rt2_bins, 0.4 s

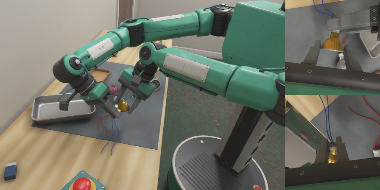R 657 -161 73, -51 47 -72, 9 -80 -59, 16. L 615 -174 86, 34 -18 -92, 38 -87 31, 49. Camera 941 302 538, -53 -63 -57, -80 59 10

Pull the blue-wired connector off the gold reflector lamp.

0 133 129 127 128 128 128 255 128 128 128 128 128 128 165
